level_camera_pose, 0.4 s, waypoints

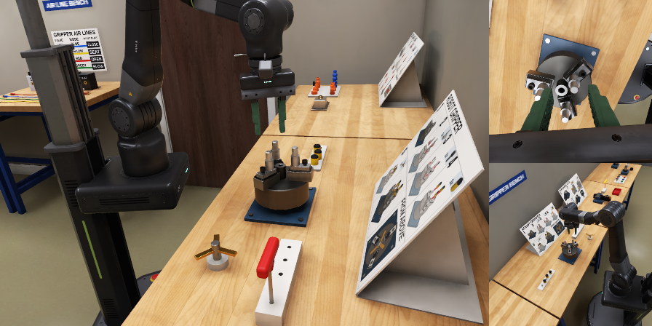R 33 266 767, 1 100 1, -100 1 -4, 42. Base. Camera 495, -3 41 91, 100 8 0
R508567442501600501400501496042 B500500500

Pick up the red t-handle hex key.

R505573405501600501401501512042
